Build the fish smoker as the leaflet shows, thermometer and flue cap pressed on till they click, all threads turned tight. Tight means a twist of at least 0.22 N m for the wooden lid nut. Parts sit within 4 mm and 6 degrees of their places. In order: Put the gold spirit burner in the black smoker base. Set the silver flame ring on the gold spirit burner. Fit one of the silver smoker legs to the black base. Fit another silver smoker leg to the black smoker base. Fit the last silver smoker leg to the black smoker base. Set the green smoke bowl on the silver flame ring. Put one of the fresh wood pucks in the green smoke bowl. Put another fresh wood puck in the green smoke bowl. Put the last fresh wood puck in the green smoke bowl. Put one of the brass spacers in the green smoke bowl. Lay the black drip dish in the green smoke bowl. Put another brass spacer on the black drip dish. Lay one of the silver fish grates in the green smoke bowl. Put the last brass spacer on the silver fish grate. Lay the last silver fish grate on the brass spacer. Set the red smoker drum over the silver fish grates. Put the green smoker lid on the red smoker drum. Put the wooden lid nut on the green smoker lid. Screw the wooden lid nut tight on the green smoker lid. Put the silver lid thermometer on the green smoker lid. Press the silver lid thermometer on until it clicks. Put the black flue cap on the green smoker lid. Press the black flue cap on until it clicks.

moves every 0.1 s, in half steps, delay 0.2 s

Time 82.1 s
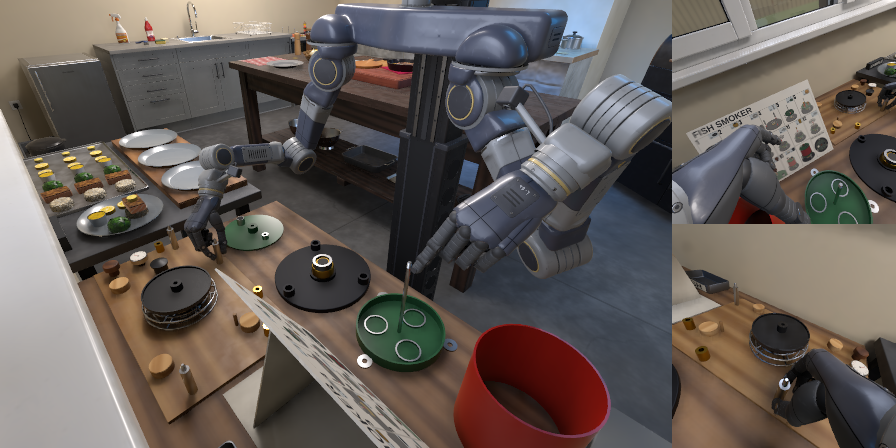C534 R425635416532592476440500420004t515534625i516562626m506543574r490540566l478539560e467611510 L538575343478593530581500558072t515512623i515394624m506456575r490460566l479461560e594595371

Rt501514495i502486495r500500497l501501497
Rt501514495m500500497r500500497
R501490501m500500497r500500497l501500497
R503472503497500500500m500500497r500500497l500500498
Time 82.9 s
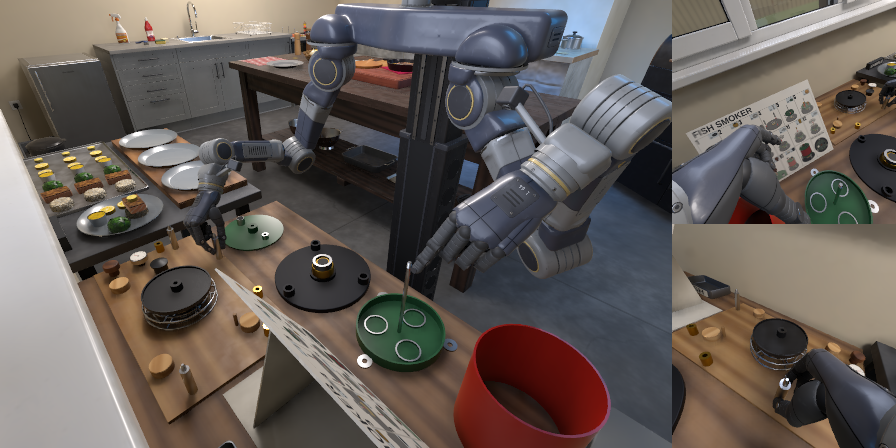C534 R426630416532591475440500420002t515535624i516561625m507544568r490540560l479540555e466611510 L538575343478593530581500558072t515512623i515394624m506456575r490460566l479461560e594595371

R596468481500490500500
R596470481500490500500
R596472481500488500500m500501498r499501499l500501499
R596472481500488500500
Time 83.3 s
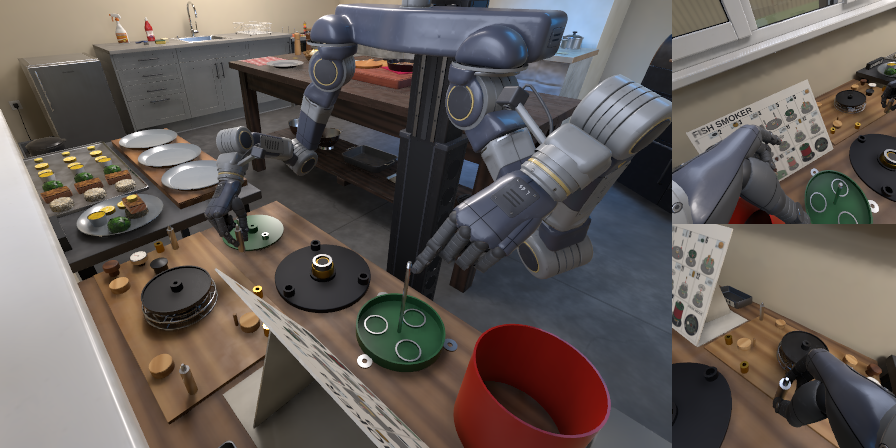C534 R444621412534591477445499416002t515536624i516561625m507544565r491540557l479540552e469612509 L538575343478593530581500558072t515512623i515394624m506456575r490460566l479461560e594595371

R596470481500490500500
R596470481500488500500r500502499e480494475
R596476481499488499500e475492471
R597484482500488497500
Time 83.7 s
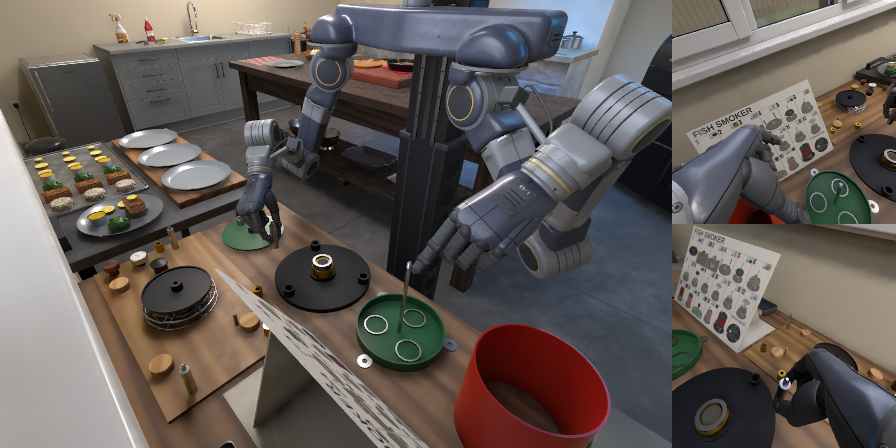C534 R466615407535592480452499412002t515536624i516561625m507545563r490541557l478541551e470613504 L538575343478593530581500558072t515512623i515394624m506456575r490460566l479461560e594595370

R599496483500488500500
R597514485500490500500
R594534488499490499500
R586548491499488499500e541514503
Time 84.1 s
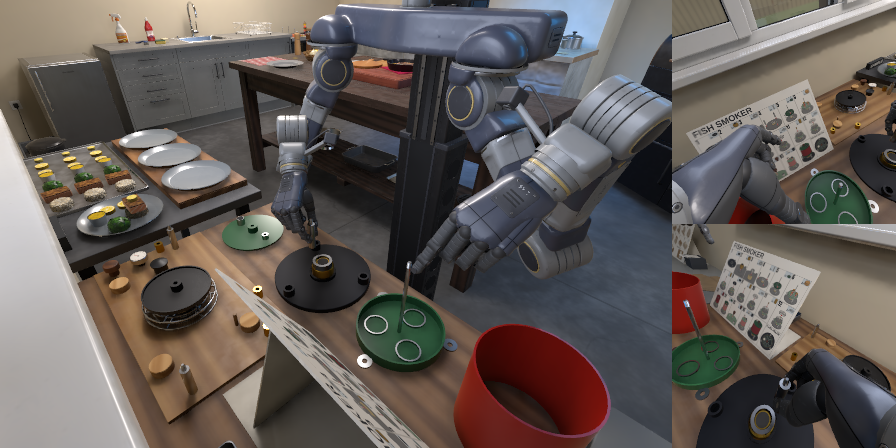C534 R488612402537592484461500408002t515536624i516561625m507545563r490543556l478542551e466612497 L538575343478593530581500558072t515512623i515394624m506456575r490460566l479461560e594595370

R575552494500490500500e537512508
R558544497500492500500e531508508
R538528498e520506505
R516512501e509502503
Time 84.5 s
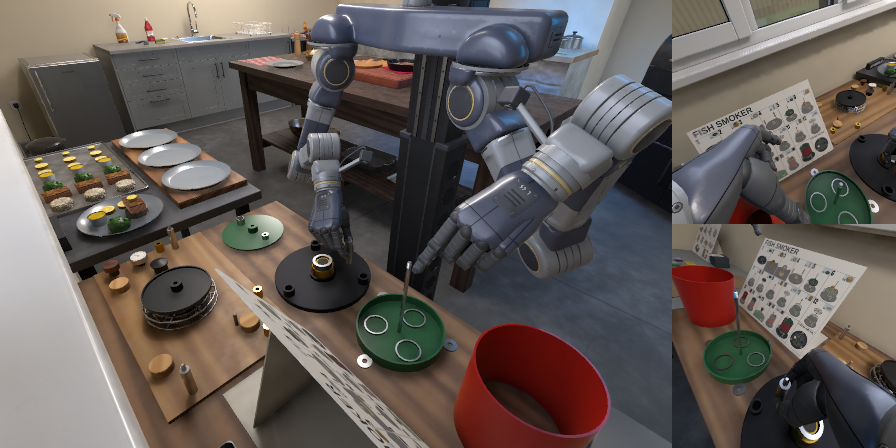C534 R507621400538591487468500405002t515536624i516561625m507545563r490543556l478542551e474615496 L538575343478593530581500558072t515512623i515394624m506456575r490460566l479461560e594595371

R503502503
hold
hold
hold
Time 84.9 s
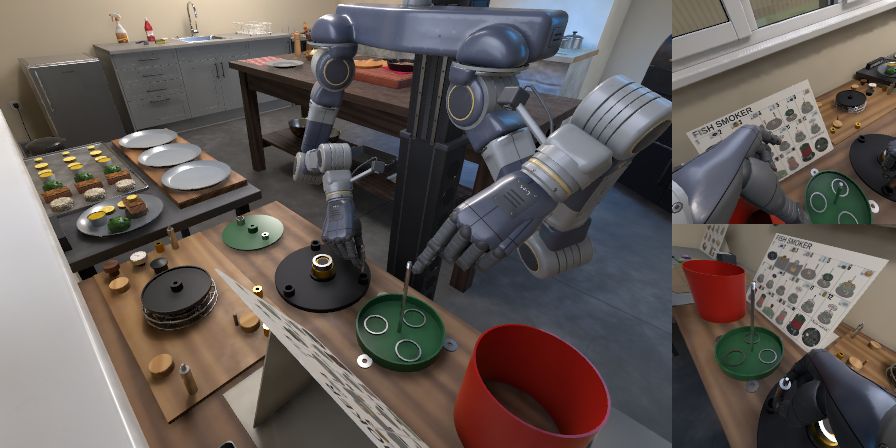C534 R512625399539591488470500405002t515536624i516561625m507545563r490543556l478542551e477616496 L538575343478593530581500558072t515512623i515394624m506456575r490460566l479461560e594595371

hold
R499498504
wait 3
R501502501499498501500
R503506503
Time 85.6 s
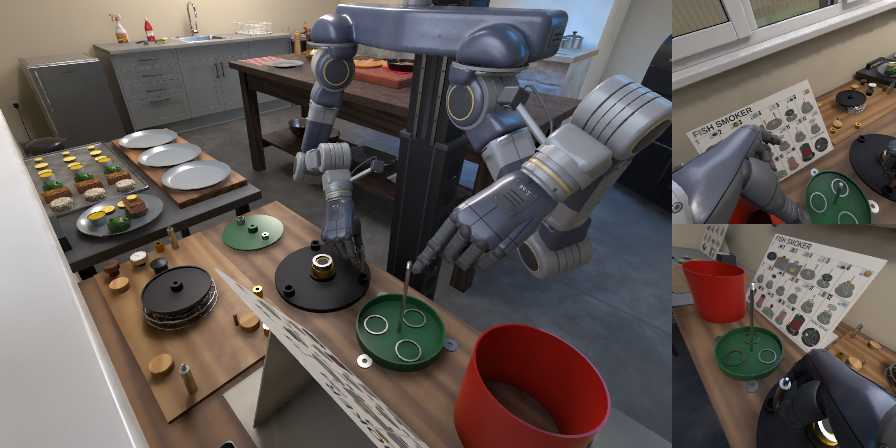C534 R512625399539591488470500405002t515536624i516561625m507545563r490543556l478542551e477616497 L538575343478593530581500558072t515512623i515394624m506456575r490460566l479461560e594595371

R506508503497500500500t503513496
R509508503
R507508504
R506508503499500501500
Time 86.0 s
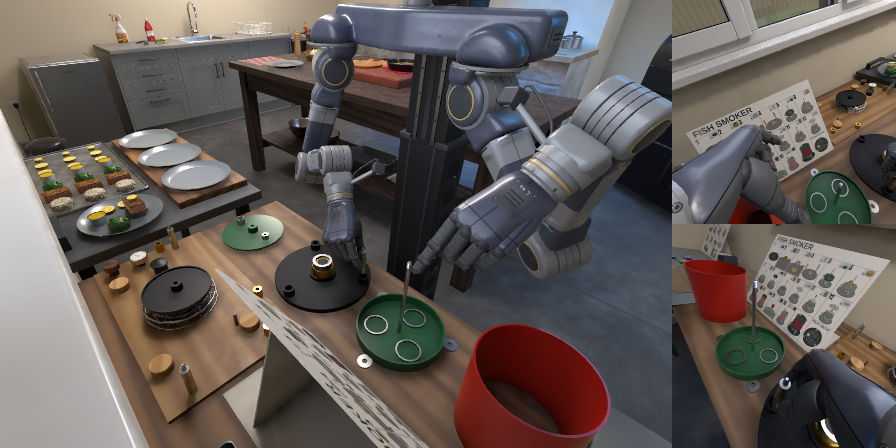C534 R513627399539591487471499404002t516536624i516561625m507545563r490543556l478542551e478616498 L538575343478593530581500558072t515512623i515394624m506456575r490460566l479461560e594595371

R503510503
R503510503
R500508503
R500508503
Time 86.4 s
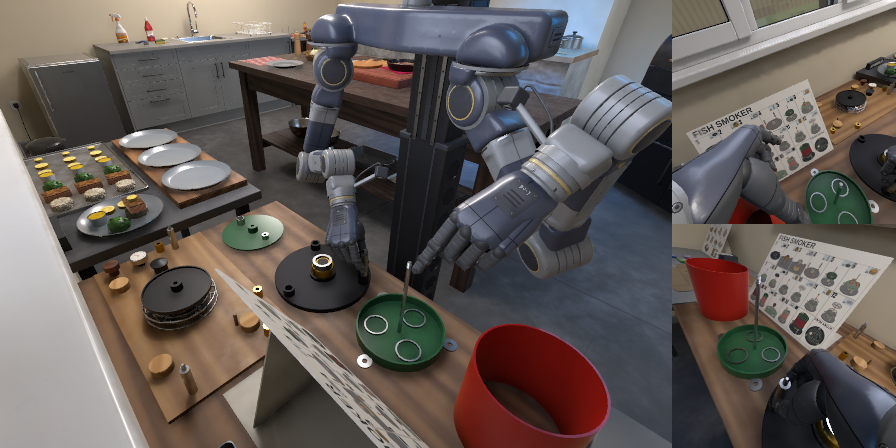C534 R514629399538591486471498404002t516535624i516561625m507545563r490543556l478542551e479616499 L538575343478593530581500558072t515512623i515394624m506456575r490460566l479461560e594595371

R500508503
R500508503
R500508503
R497508503
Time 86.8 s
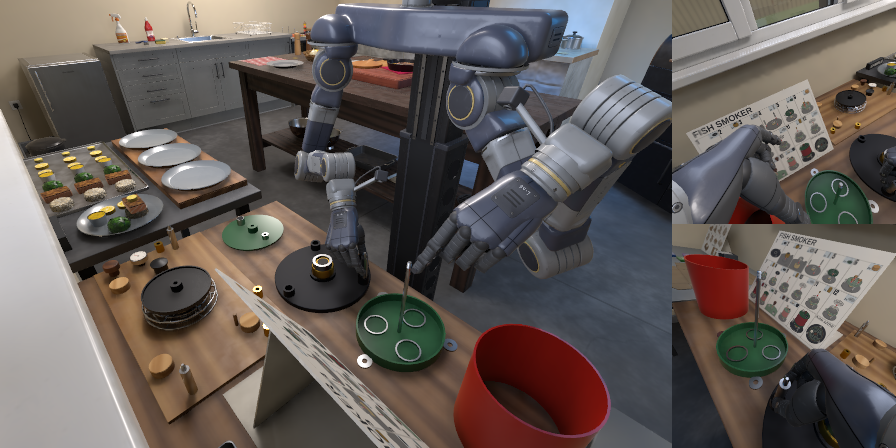C534 R514631399538591486471498404002t516535624i516561625m507545563r490543556l478542551e477616500 L538575343478593530581500558072t515512623i515394624m506456575r490460566l479461560e594595371

R500508503
R500508503
R500508503
R500506503
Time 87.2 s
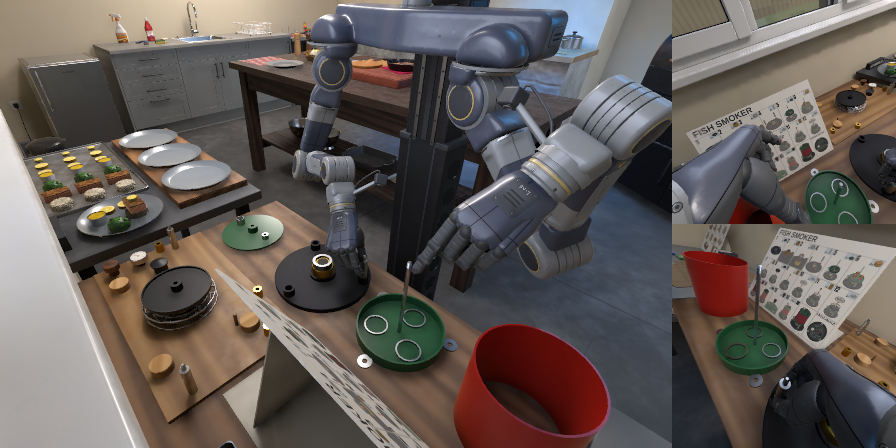C534 R514633399538591486471498404002t516535624i516561625m507545563r490543556l478542551e476615500 L538575343478593530581500558072t515512623i515394624m506456575r490460566l479461560e594595371

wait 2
Rt501509497i502491497
Rt500502499i500498499
Rt500499500i500501500
Rt500498500i499502500
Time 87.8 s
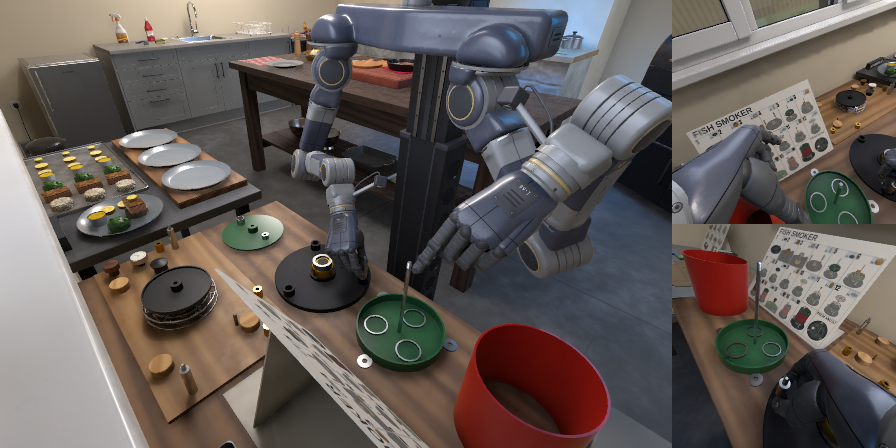C534 R514634399538591486471498404003t516535624i516561625m507545563r490543556l478542551e475615501 L538575343478593530581500558072t515512623i515394624m506456575r490460566l479461560e594595371

R500500503t500497500i500503500
hold
Rt500497500i500501500m500500502r500499501l500499501
Rm500499506r500499502l500499504
R501496501t499496500i499502500r500498506l500499503
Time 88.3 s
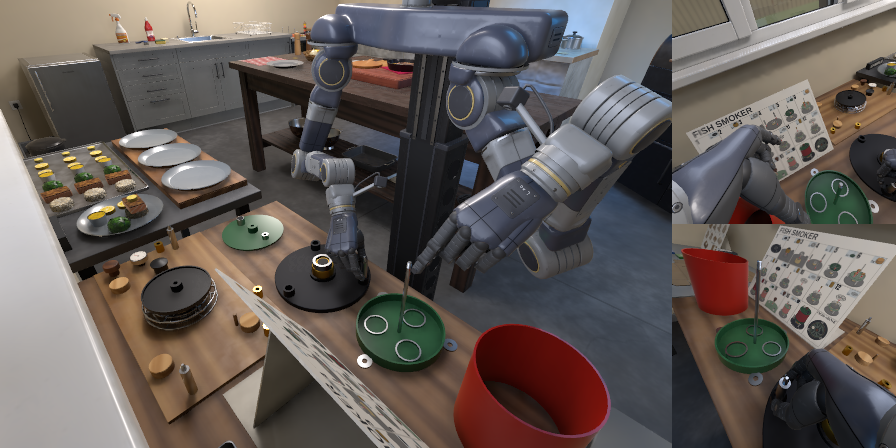C534 R514634399538592486471498404008t516532624i516565625m507545563r490543556l478542551e475615501 L538575343478593530581500558072t515512623i515394624m506456575r490460566l479461560e594595371

R500488500t499496500r500499504l501499506e516506498
R500474500t499496500i500503500m500500502r500498504l501499504e527508495
R499450501m500500502r500498503l501499504e521506481
R496432502t500498500i500502500m500500502r500499503e492500462
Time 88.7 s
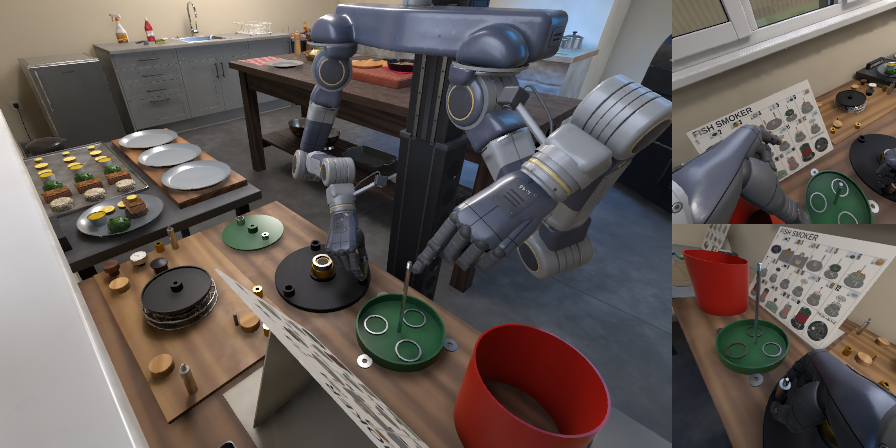C534 R514633399538591486471498404012t515528624i515567625m507544568r490541561l478540556e477616500 L538575343478593530581500558072t515512623i515394624m506456575r490460566l479461560e594595371

R489430495500502500500m500500502e456488444
R473436479499506499500m499500502r500501501e438478438
R448452459497514497500t500499500m499500502r500501501e441476446
R429472447497520494500m500500502r500501501e452476460
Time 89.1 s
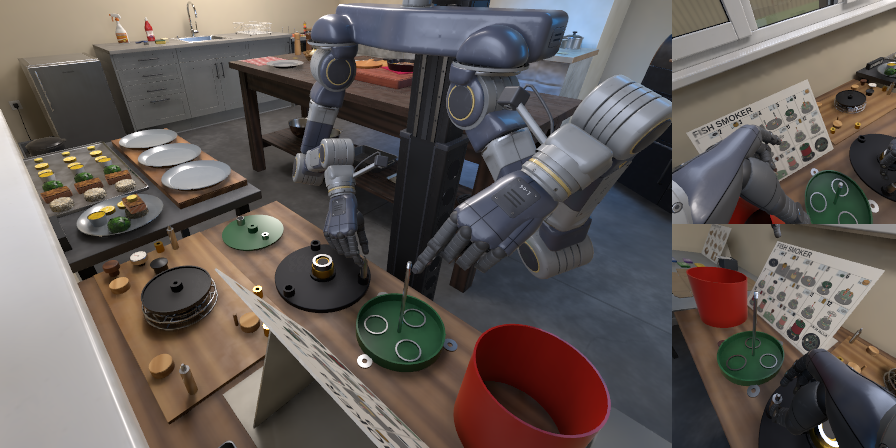C534 R513620398538592486470498405016t515525624i515569625m507543571r490539564l479539559e475615493 L538575343478593530581500558072t515512623i515394624m506456575r490460566l479461560e594595371

R421486441497520494500m500500502r500500501
R418494444496520496500
R417500445496520496500
R415504447497522497500
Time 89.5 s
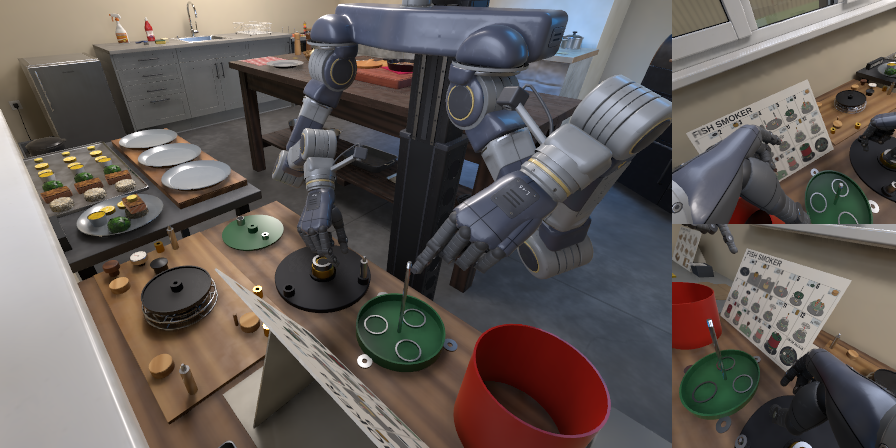C534 R498613386538590480458498409017t515524624i515570625m506543573r490540565l479539560e463610483 L538575343478593530581500558072t515512623i515394624m506456575r490460566l479461560e594595371

R414508448497522497500e474482481
R415512450496520496500e476480482
R414512448496520496500
R415512450498520496500t500499500
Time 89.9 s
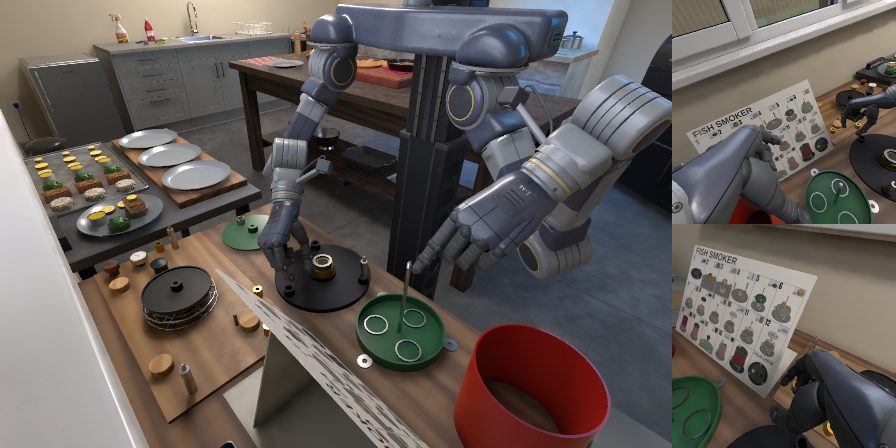C534 R479614374537588472444497417017t515524624i515570625m506543574r490540566l479539560e458606478 L538575343478593530581500558072t515512623i515394624m506456575r490460566l479461560e594595371

R415512450497522497500
R417512448497522497500
R415512450497520497500e481472465
R415512450496520496500i500501500e481468462
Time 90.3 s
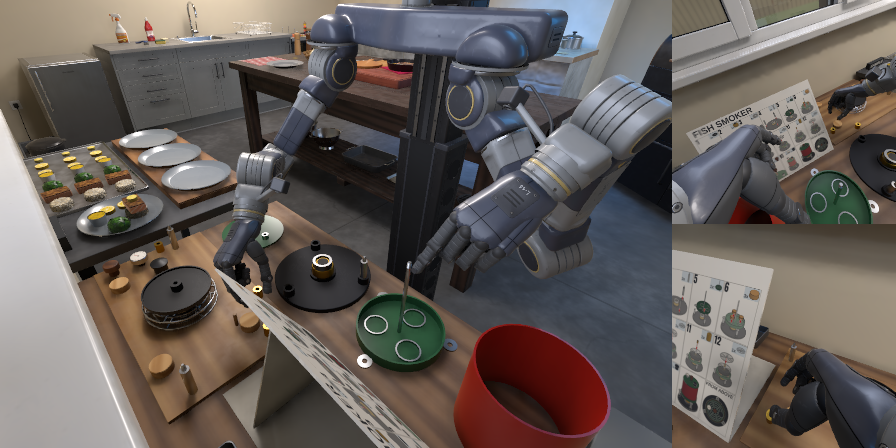C534 R460617361535587465432498427017t515524624i515570625m506543574r490540566l479539560e454602473 L538575343478593530581500558072t515512623i515394624m506456575r490460566l479461560e594595371

R415512450496522496500e488466458
R421510452497520497500e492466456
R440508462499516499500e496470460
R460506476499512499500e499478472
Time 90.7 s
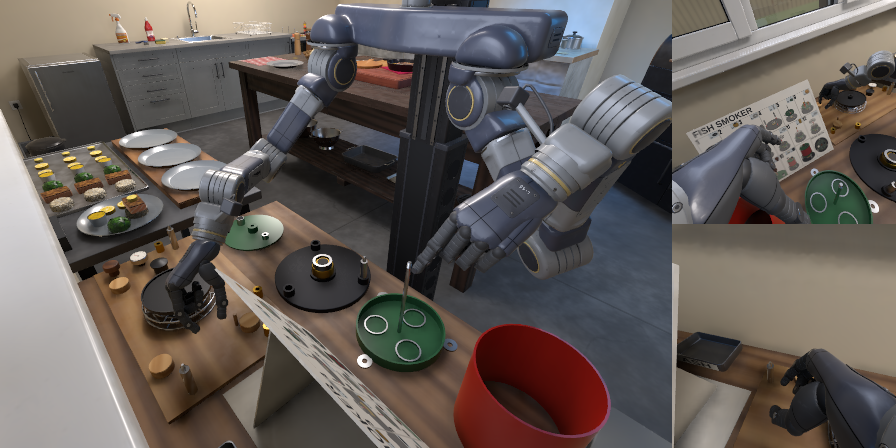C534 R440620349533585458421500439018t515524624i515571625m506543574r490540566l479539560e450595464 L538575343478593530581500558072t515512623i515394624m506456575r490460566l479461560e594595371

R481502491
hold
hold
hold
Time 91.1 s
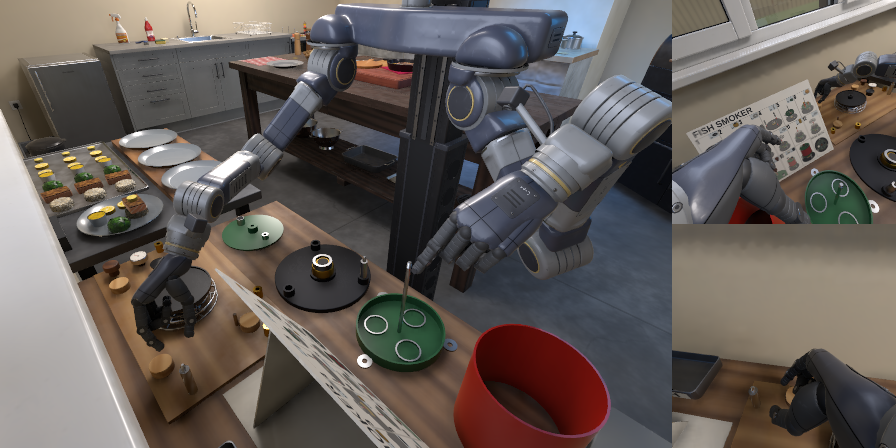C534 R430622342530584455416501445018t515524624i515571625m506543574r490540566l479539560e450590458 L538575343478593530581500558072t515512623i515394624m506456575r490460566l479461560e594595371

hold
hold
hold
R512512487
R522526471
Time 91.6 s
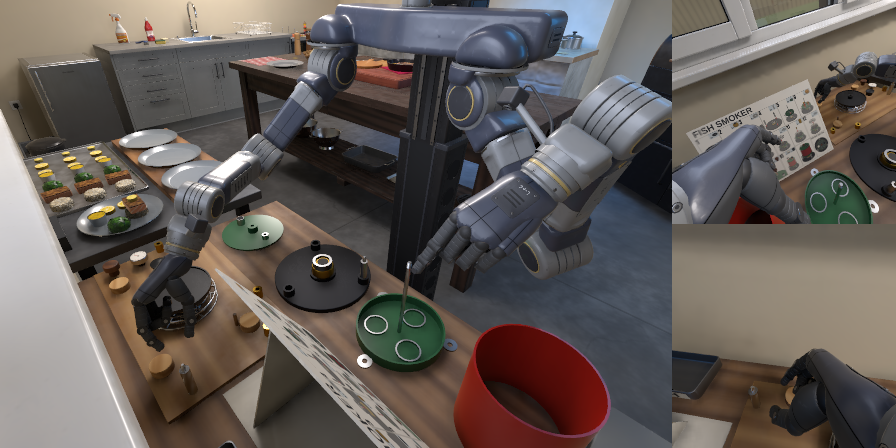C534 R430622342530584454416500446018t515524624i515571625m506543574r490540566l479539560e450590458 L538575343478593530581500558072t515512623i515394624m506456575r490460566l479461560e594595371

R522528468t500505499i500495499l500500499
R516526477t500501500i500498500l500501500
R512528484t500504500i500497500l500500499
R511528488t500500501i500500501l500500501
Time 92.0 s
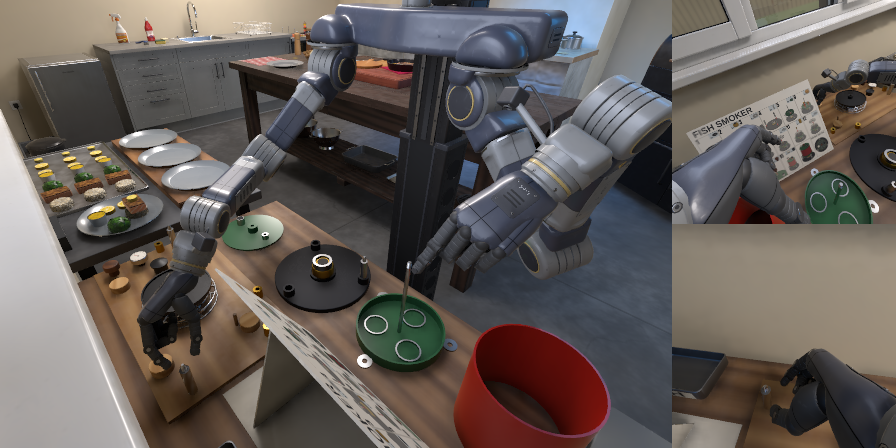C534 R434627336530584455416500445015t515526624i515568625m506543574r490540566l479539559e453589454 L538575343478593530581500558072t515512623i515394624m506456575r490460566l479461560e594595371

R510524490t500503500i500496500l501500500
R508520491t500502500i500497500l500500501
R507512493t500505500i500494500
R503506497i500495500
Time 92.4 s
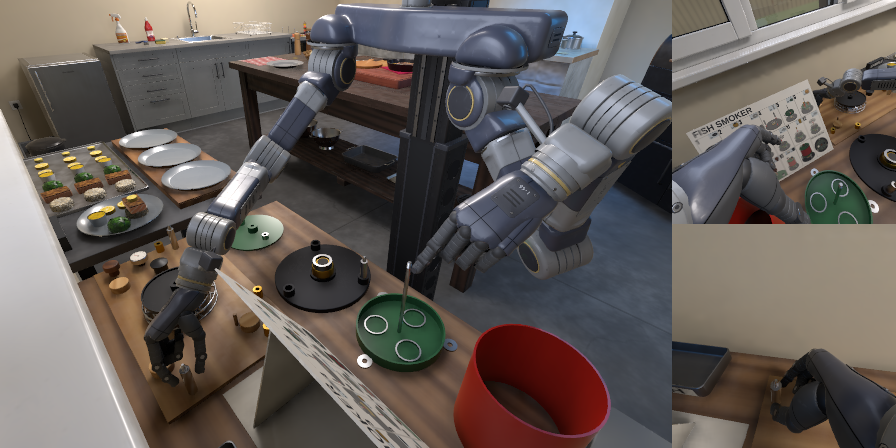C534 R437633333530584455416500445012t515528624i515566626m506543574r490540566l479539559e456588450 L538575343478593530581500558072t515512623i515394624m506456575r490460566l479461560e594595371

Rt500504500i500494500
Rt500504500i501494500
Rt500502500i500496500
Rt501505498i501495498l501500499
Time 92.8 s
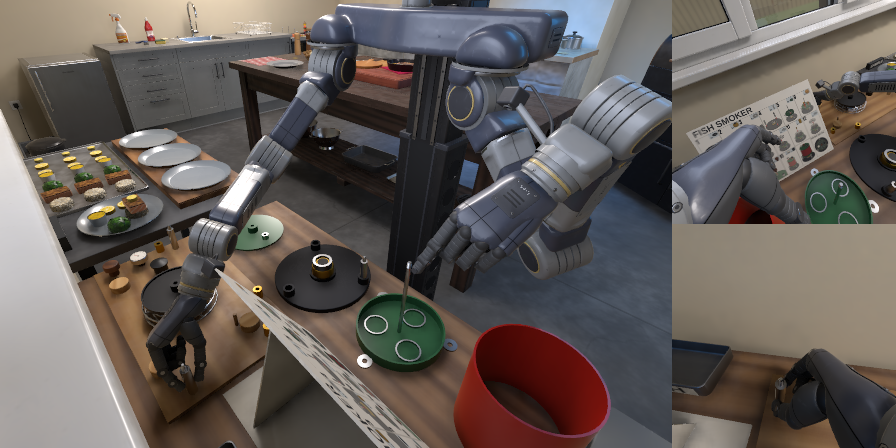C534 R437635332530584454416500445005t515532624i515561626m506543574r490540566l478539560e457587448 L538575343478593530581500558072t515512623i515394624m506456575r490460566l479461560e594595371

Rt501510497i501490496m500500497r500500498l501500497
Rt501515495i502487494r500500497
Ri502487495m500500497r500500497l501500497
Rm500500497r500500497l501500497
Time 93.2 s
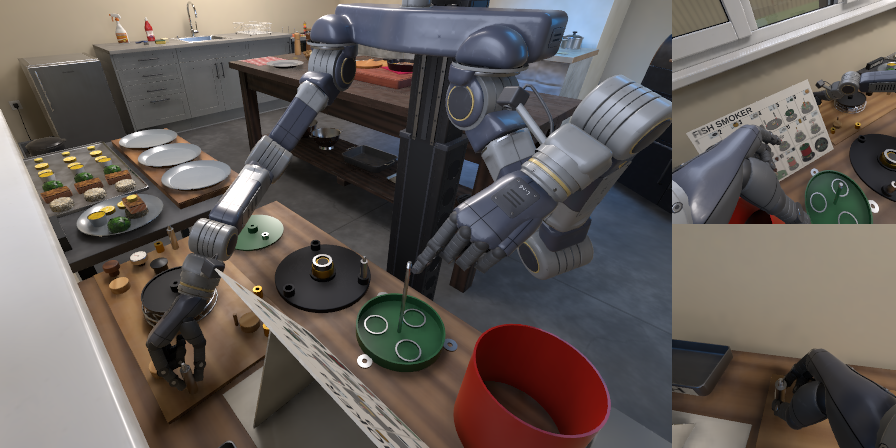C534 R437635332530584454416500445003t515533624i516559625m506544572r490540565l479539558e457587448 L538575343478593530581500558072t515512623i515394624m506456575r490460566l479461560e594595371

Rt502514496i502487496m500500497r500500497
Rm500500497r500500497l500500498
hold
R500496503m500500497r500501497l500500498
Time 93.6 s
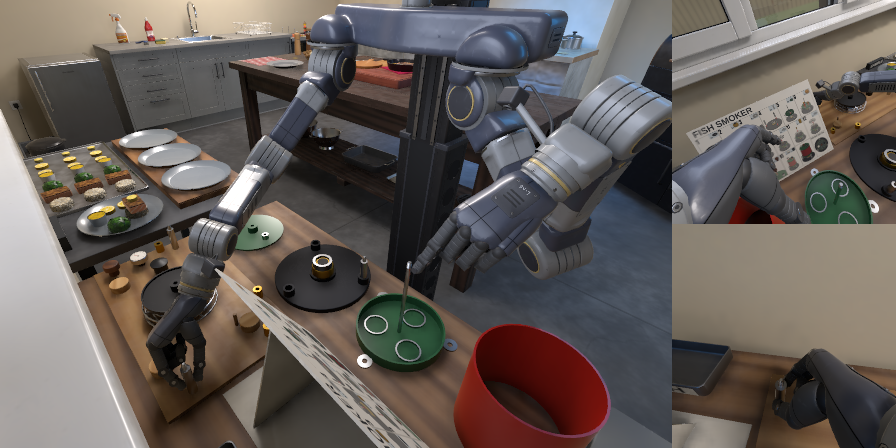C534 R437635332530584454416500445003t515533624i516559625m506544569r491539561l480539555e457587448 L538575343478593530581500558072t515512623i515394624m506456575r490460566l479461560e594595371

hold
hold
Rm500500497r499501499l500501499
hold
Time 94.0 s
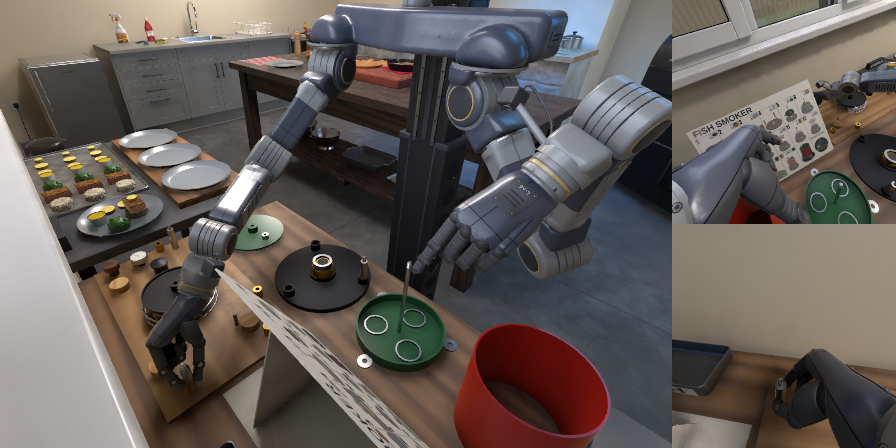C534 R437635332530584454416500445003t515533624i516559625m506544566r491540558l479539553e457587448 L538575343478593530581500558072t515512623i515394624m506456575r490460566l479461560e594595371

R502488504499500501500
R502470504m500501499r500501499l500501499
R509460517500498500500
R522456543500494500500
R536464567500488500500r500502499l500501499e479538563
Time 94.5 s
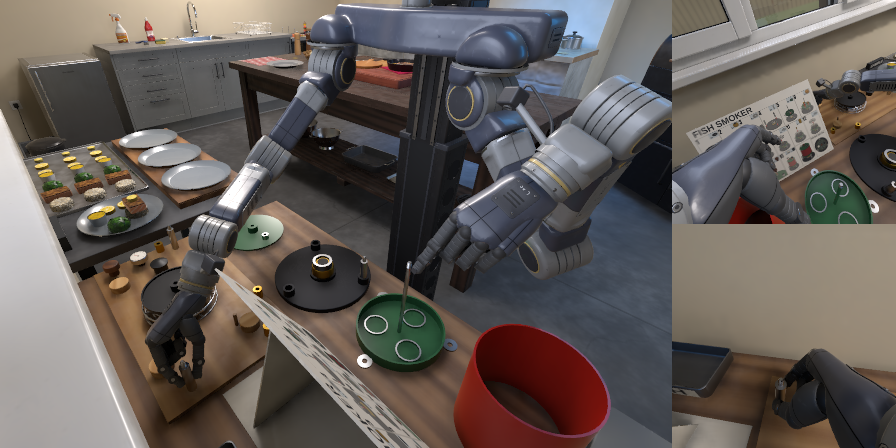C534 R437632332529584454416499446003t515533624i516559625m506544563r490541557l479541552e456587449 L538575343478593530581500558072t515512623i515394624m506456575r490460566l479461560e594595371

R543474580500486500500e485542571
R546482585500486500500e498544572
R546486585501484499500
R549492585501484499500
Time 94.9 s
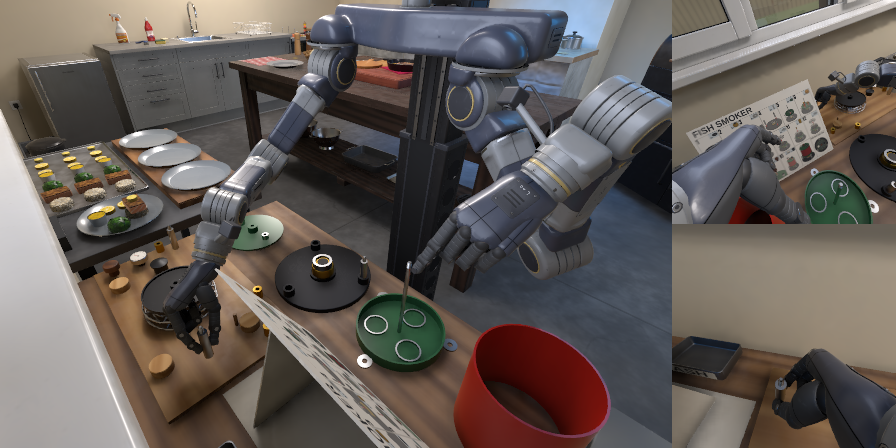C534 R444624345532584456420499440003t515533624i516559625m506545563r490543556l478542551e453595462 L538575343478593530581500558072t515512623i515394624m506456575r490460566l479461560e594595371

R549496585501484499500
R547502587500484500500
R546508588500484500500e538536570
R547512587501484499500
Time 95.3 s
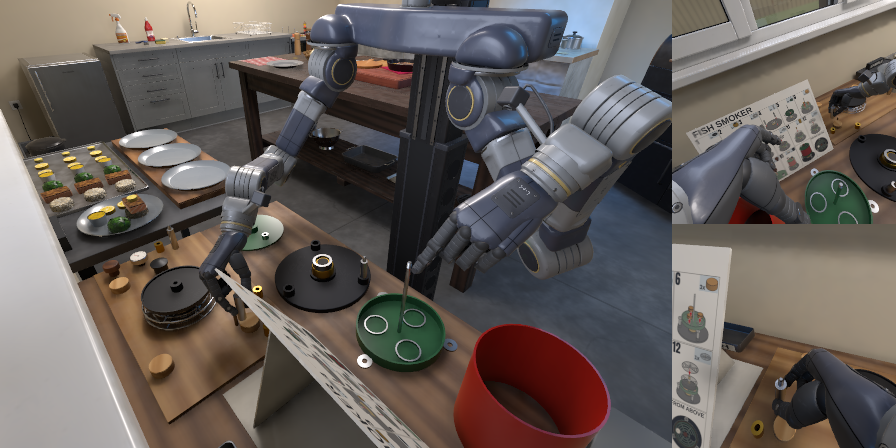C534 R455622363537584460427499432003t515533624i516559625m506545563r490543556l478542550e457605477 L538575343478593530581500558072t515512623i515394624m506456575r490460566l479461560e594595371

R547514584501484499500
R543512574501486499500
R533510559501488499500
R521506536500492500500
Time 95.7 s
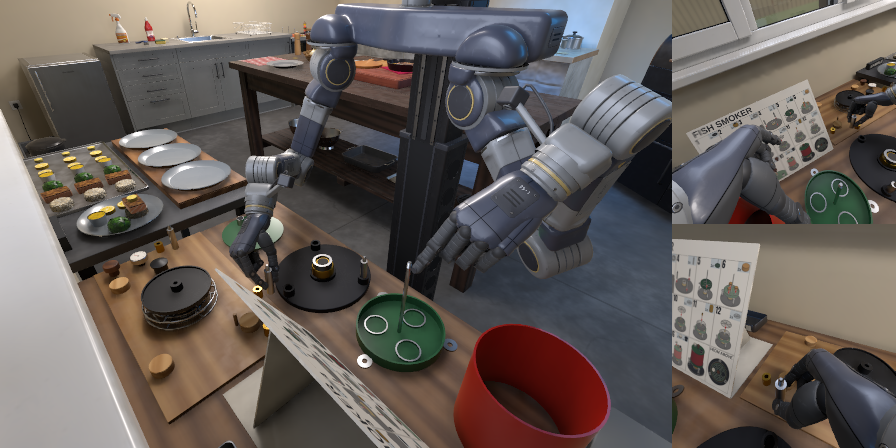C534 R465624382541584464435499424003t515533624i516559625m506545563r490543556l478542550e469614492 L538575343478593530581500558072t515512623i515394624m506456575r490460566l479461560e594595371

R509502517500496500500
hold
R500500503
hold
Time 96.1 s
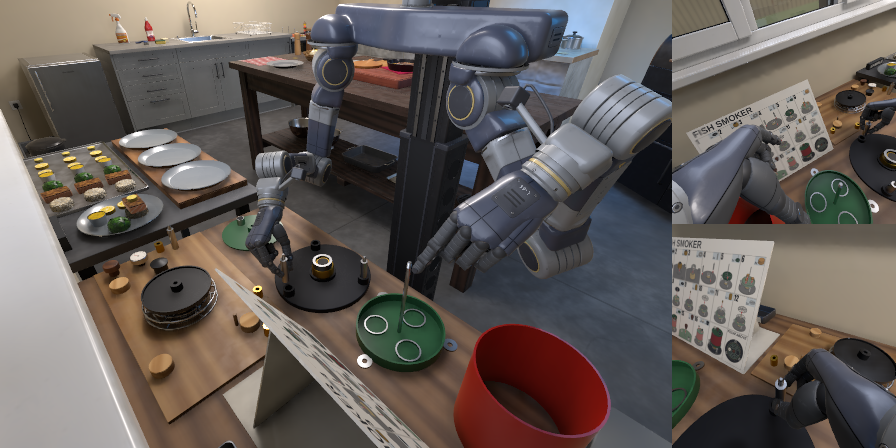C534 R470626390543584467439499420003t515533624i516559625m506545563r490543556l478542550e481617498 L538575343478593530581500558072t515512623i515394624m506456575r490460566l479461560e594595371

R501502501
R504504498501500499500
R506506497
R504508498
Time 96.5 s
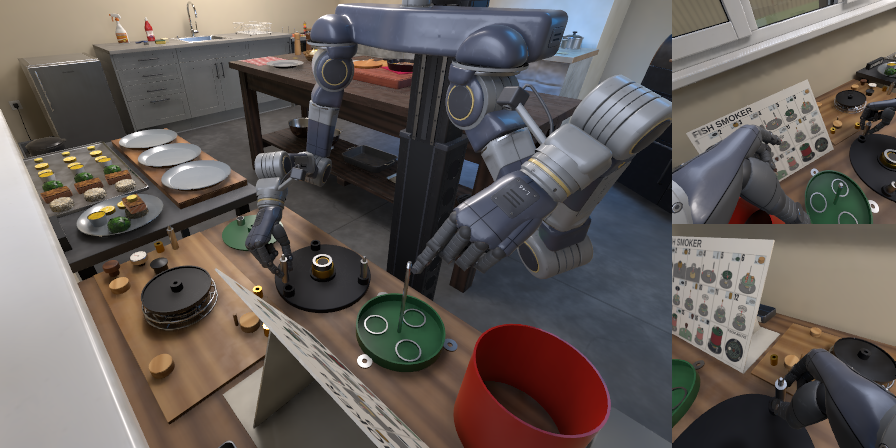C534 R470626390543584467440500420003t515533624i516559625m506545563r490543556l478542550e481617498 L538575343478593530581500558072t515512623i515394624m506456575r490460566l479461560e594595371

R506508500501500501500
R506508500503498500500
R503510500
R500510503
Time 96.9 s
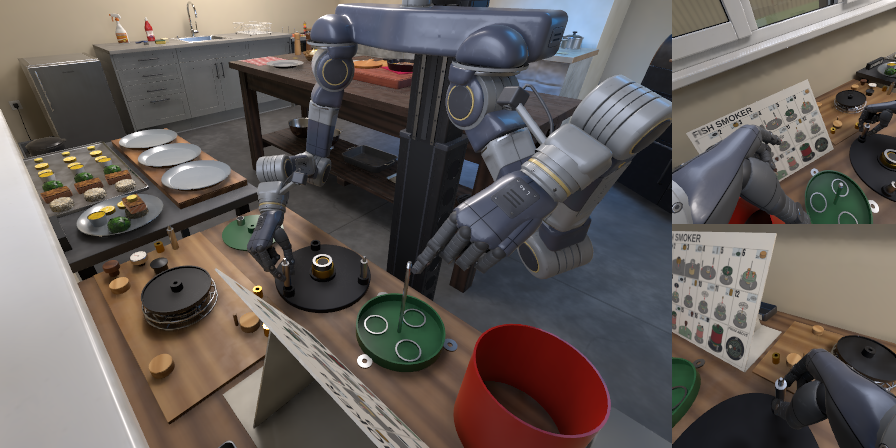C534 R471628389543584468440501420003t515533624i516559625m506545563r490543556l478542550e480617497 L538575343478593530581500558072t515512623i515394624m506456575r490460566l479461560e594595371

R500510503
R500510503
R500498503500500500500
hold
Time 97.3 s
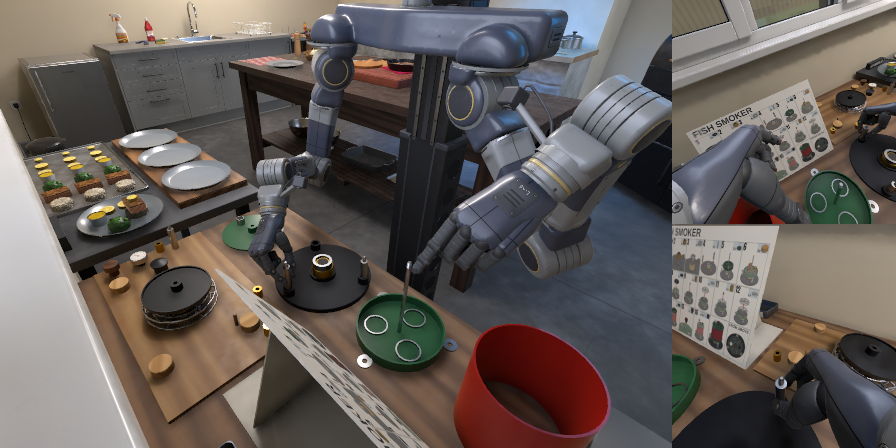C534 R472630389544584469440501420003t516534624i516559625m506545563r490543556l478542550e481617497 L538575343478593530581500558072t515512623i515394624m506456575r490460566l479461560e594595371

hold
hold
hold
hold
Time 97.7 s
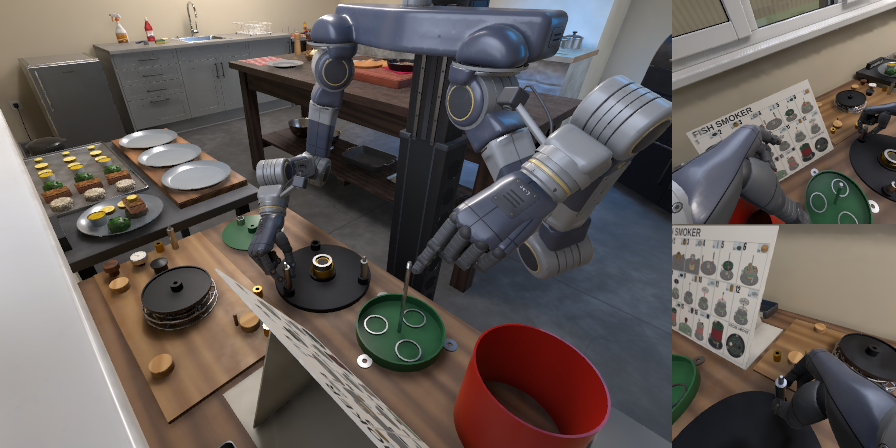C534 R471630389544584469440501420003t516534624i516559626m506545563r490543556l478542550e480617497 L538575343478593530581500558072t515512623i515394624m506456575r490460566l479461560e594595371

hold
R500500503
R500502503
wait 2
R501504501
